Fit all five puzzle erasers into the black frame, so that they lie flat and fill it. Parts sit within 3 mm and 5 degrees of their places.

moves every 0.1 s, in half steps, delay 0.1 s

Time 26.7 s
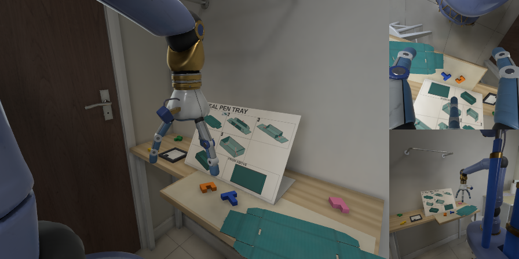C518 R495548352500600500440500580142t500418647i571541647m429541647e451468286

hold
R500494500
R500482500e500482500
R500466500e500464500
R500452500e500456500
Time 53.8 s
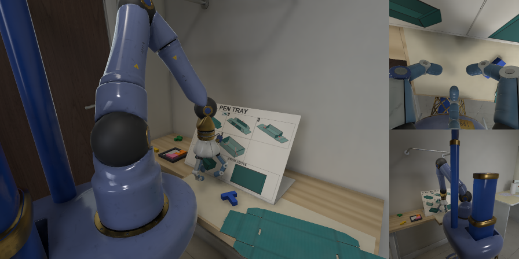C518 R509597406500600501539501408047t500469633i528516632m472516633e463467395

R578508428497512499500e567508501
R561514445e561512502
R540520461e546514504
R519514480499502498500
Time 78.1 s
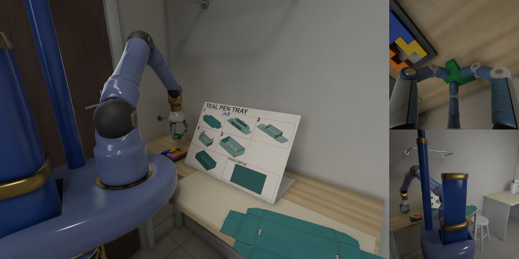C518 R472594504500600501526499597021t500482632i518509632m485508633e450481446

R508504392498494501500e502454455
R505510403e507466464
R503520429497498499500e510484481
R503524457e508498498
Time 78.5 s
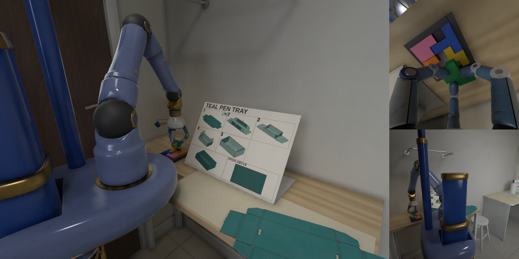C518 R474596482500600501523499597021t500482632i518509632m485508633e451470436

R503516480t500504497i494497497m507496495
R501506493498500501500t500503498i495498498m506497496
hold
hold
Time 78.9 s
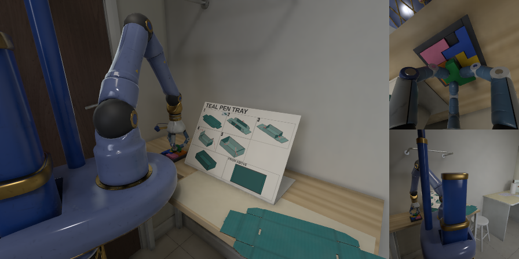C518 R474599478500600500522500597021t500482632i518509633m485508633e452470436

hold
R499502503
R498504504
R499508503
R500510500
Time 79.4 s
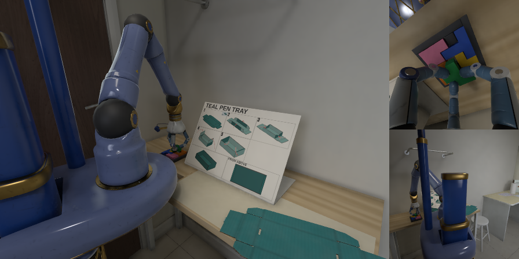C518 R474599478500600500522500597021t500482632i518509633m485508633e452471436

R500510500
R499508498
R500506500
R500508500500498500500
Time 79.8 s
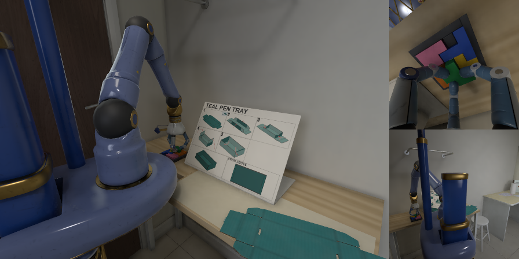C518 R473602479500600500522500597021t500482632i518509633m485508633e453472438

R500510500
R500508500
R500506500
R500500500t500504497i494497497m507496496
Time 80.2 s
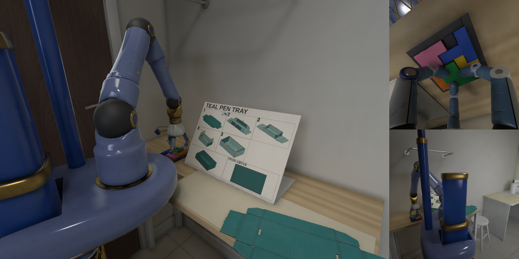C518 R474603479500600500522500598021t500482632i518509633m485508633e453473439

Rt500505497m508496496
hold
hold
Rm508496495
